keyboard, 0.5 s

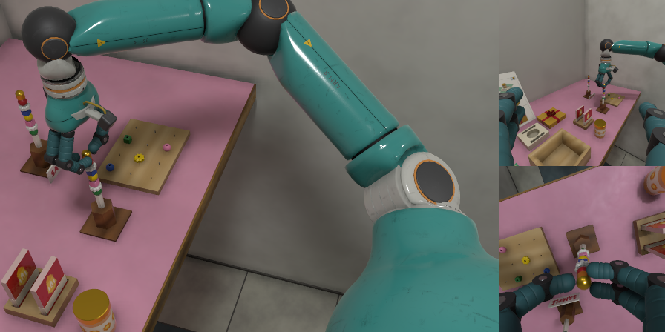R -260 690 657, 1 100 0, -51 0 -86, 12, tips 0 -15 128, 12 13 130, -12 15 130. L -207 503 137, -35 7 93, 93 6 35, 126, tips 0 75 145, 12 -74 147, -12 -74 147. Base. Camera 1654, 0 73 68, 100 0 0

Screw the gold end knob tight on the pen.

R> d14 r31 s3 i3 q11 j6 z48 thumb 0 -21 9 index 0 21 8 middle 0 20 8
